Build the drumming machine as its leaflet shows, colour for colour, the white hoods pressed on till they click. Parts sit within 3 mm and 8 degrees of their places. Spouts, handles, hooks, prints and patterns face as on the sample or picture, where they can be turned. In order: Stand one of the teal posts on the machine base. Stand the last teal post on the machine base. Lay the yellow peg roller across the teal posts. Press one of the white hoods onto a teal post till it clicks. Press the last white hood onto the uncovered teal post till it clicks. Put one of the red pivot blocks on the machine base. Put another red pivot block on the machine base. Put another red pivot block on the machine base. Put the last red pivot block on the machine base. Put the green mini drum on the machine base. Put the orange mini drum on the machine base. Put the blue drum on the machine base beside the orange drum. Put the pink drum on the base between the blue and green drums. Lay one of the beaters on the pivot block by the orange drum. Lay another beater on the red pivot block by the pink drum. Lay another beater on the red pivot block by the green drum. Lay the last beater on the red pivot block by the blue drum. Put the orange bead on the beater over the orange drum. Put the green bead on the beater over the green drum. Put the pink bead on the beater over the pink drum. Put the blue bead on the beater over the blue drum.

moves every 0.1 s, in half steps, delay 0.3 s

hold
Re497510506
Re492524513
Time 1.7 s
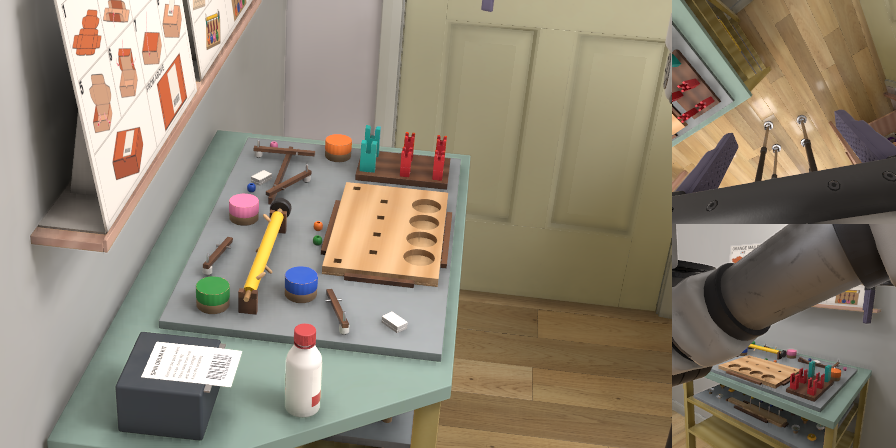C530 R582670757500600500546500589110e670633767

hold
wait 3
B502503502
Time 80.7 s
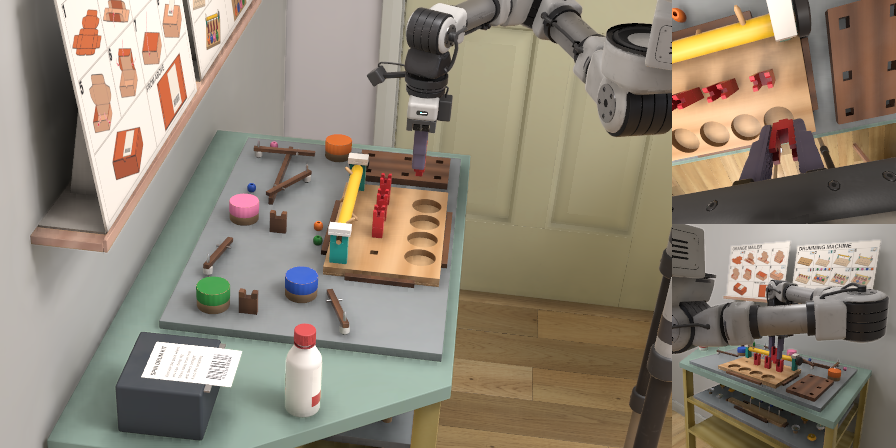C530 R542713667500600499514500599023e598663742

R454488396
R455500399
R456518403497498501500
R464546423
R474570445
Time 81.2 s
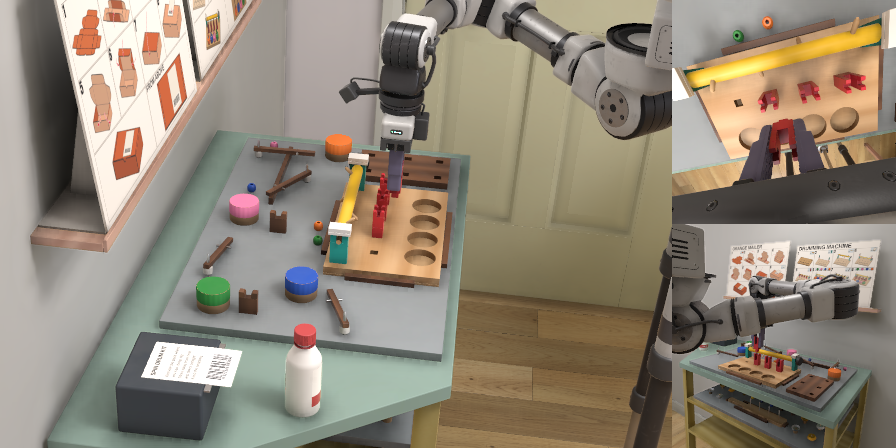C530 R531710641500600500514500599023e571657726

R486568472500500500500
R495550490
R500524500
R500508500
hold
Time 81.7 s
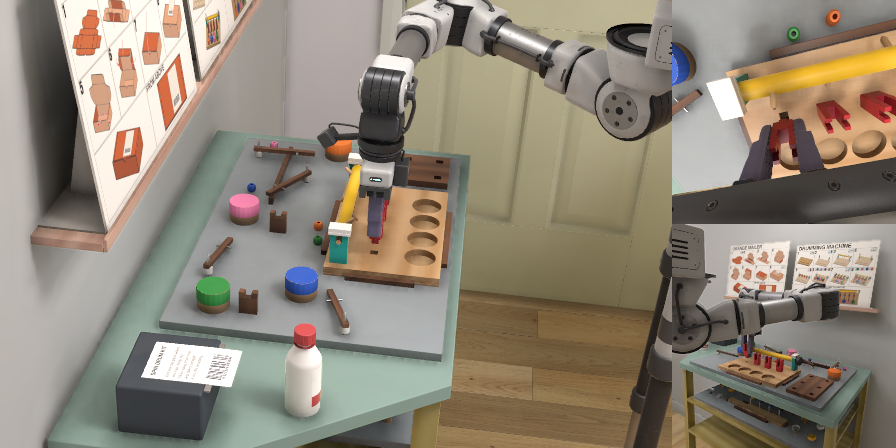C530 R524722626500600499514501599023e556661712

R500500500
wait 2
R502504501
R502508501502500501500
R500514500
R500516500
R500520500
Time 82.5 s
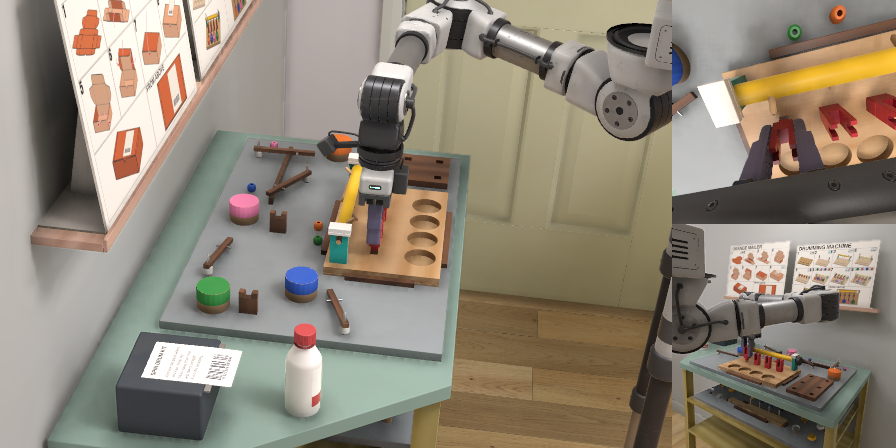C530 R525725626500600499514501599023e556663712

R500520500
R500522500
R500522500
R502526501
R502532501
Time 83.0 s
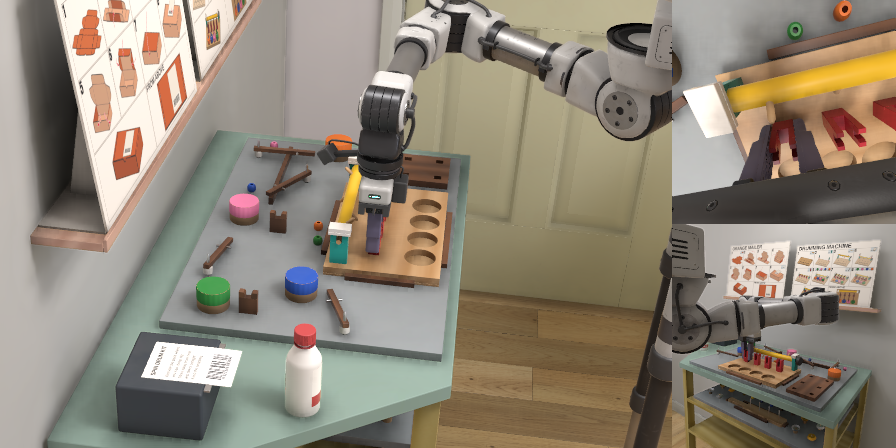C530 R524728626500600500514500599023e555664712

R502534501
hold
hold
R502516501e499516502
R502502501501500498515e500504500
R502500501e500502500
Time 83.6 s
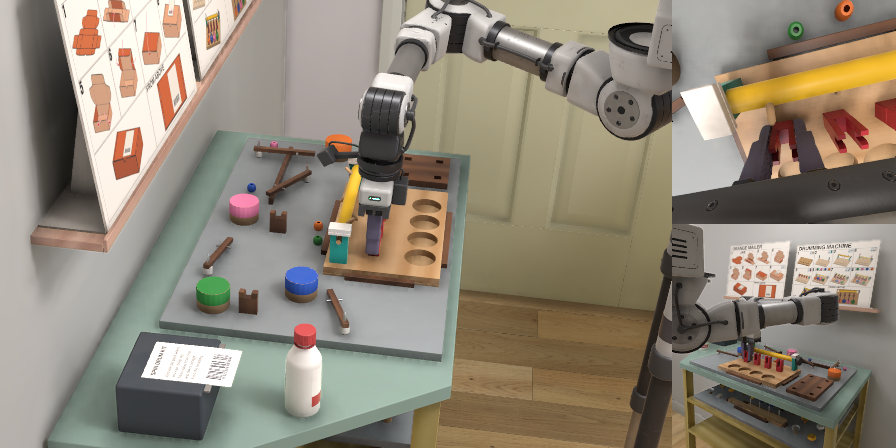C530 R524729626499600500514500599023e555665711

hold
hold
R500496500
R500476500
R500452500
